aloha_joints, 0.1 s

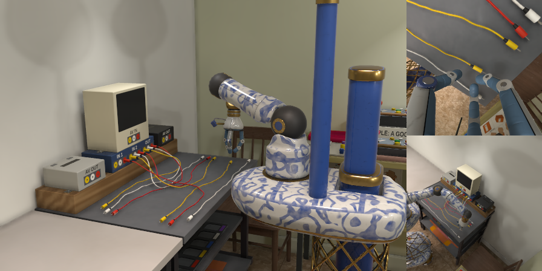R joints 24 72 -64 70 64 83 1, 397 -429 66, -1 17 -99, 5 -98 -17, 23, tips 0 -34 147, 10 6 146, -11 6 146. Torso joints 544. Base. Camera -211 1329 608, 38 -89 -25, -92 -39 -2
[0.411, 1.261, -1.123, 1.230, 1.113, 1.450, 0.023, 0.16, 0.000, -0.034, 0.147, 0.010, 0.006, 0.146, -0.011, 0.006, 0.146, 0.544, 0.000, 0.000, 0.000]

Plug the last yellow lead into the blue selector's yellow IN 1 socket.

[0.388, 1.265, -1.111, 1.262, 1.112, 1.424, -0.018, 0.16, 0.000, -0.034, 0.146, 0.010, 0.006, 0.146, -0.011, 0.006, 0.146, 0.544, 0.000, 0.000, 0.000]
